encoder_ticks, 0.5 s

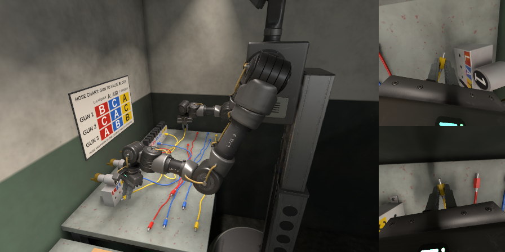R joints 20 17 -6 76 14 -91 62, 551 -444 896, 8 -30 -95, -97 -26 0, 15. L joints 19 8 -7 84 0 -90 74, 573 317 911, 22 16 -96, 92 -37 15, 14. Torso joints 937. Base. Camera 118 874 1512, 27 -88 -39, -96 -28 -2
2278,2236,1978,2912,2206,1018,2755,15,2262,2142,1970,3007,2050,1021,2886,14,937,0,0,2048

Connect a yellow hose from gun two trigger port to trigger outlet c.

2294,2165,2094,2964,1976,1059,2425,0,2284,2075,1893,3025,1919,985,2710,0,937,0,0,2048
